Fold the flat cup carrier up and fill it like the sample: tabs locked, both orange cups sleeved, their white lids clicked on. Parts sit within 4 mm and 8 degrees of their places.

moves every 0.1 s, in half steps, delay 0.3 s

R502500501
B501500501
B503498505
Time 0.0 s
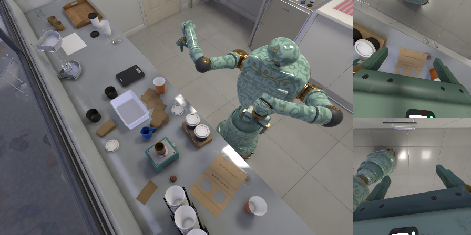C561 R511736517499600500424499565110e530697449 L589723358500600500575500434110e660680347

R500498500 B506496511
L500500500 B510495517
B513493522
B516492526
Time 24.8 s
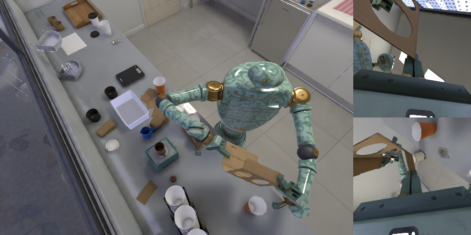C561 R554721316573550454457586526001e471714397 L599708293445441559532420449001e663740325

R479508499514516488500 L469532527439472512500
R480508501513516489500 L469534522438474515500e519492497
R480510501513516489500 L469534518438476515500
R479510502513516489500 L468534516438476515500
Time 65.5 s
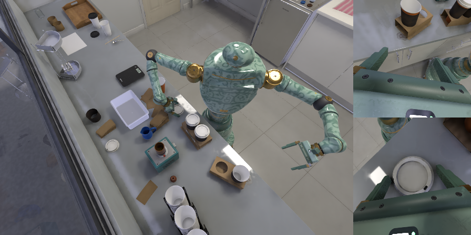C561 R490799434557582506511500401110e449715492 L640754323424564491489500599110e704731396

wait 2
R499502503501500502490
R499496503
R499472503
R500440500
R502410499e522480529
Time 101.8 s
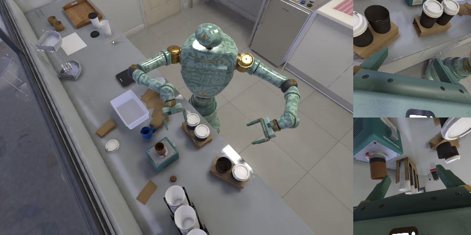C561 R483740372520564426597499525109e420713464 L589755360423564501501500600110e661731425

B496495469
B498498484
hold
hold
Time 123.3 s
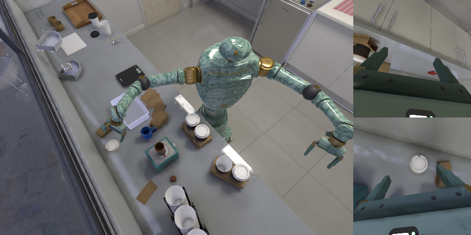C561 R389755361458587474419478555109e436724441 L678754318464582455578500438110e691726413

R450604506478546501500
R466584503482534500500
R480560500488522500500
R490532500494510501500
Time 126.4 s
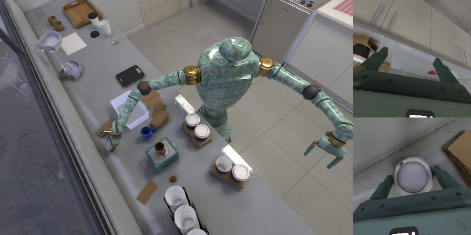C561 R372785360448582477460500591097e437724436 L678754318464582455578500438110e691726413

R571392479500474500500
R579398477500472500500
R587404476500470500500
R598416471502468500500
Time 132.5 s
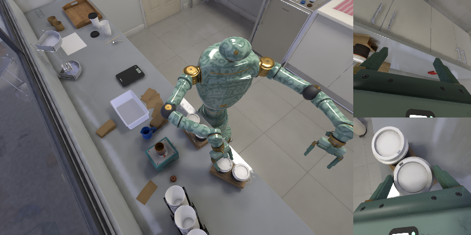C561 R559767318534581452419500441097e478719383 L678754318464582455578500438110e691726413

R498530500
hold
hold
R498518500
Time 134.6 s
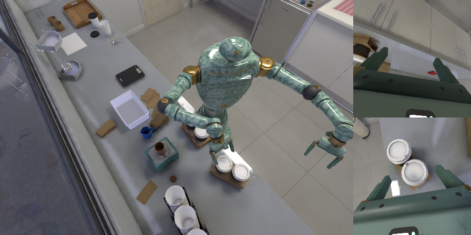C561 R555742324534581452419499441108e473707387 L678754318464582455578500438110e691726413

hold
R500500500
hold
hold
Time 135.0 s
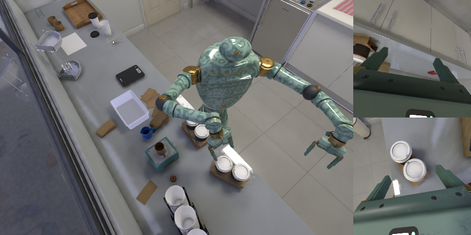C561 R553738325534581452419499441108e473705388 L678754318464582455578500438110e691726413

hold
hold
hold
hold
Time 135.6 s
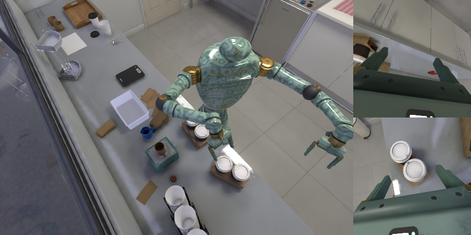C561 R553738325534581452419499441108e473705388 L678754318464582455578500438110e691726413

done
